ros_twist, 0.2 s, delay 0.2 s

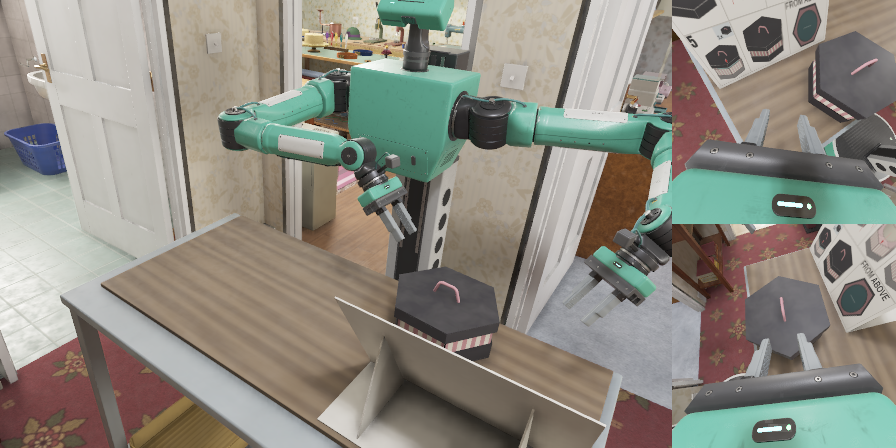R 467 228 231, 6 71 -70, 100 -9 0, 39. L 464 608 195, 49 -42 -77, -65 -76 0, 42. Base. Camera 1329 638 753, -72 -50 -48, -59 81 4

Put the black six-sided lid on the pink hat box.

right_twist: {linear: {x: -0.001, y: -0.002, z: 0.001}, angular: {x: 0.00, y: 0.00, z: 0.00}}
right_gripper: {position: 0.039}
left_twist: {linear: {x: 0.000, y: 0.000, z: 0.000}, angular: {x: 0.00, y: 0.00, z: 0.00}}
left_gripper: {position: 0.042}
cmd_vel: {linear: {x: 0.000, y: 0.000}, angular: {z: 0.00}}
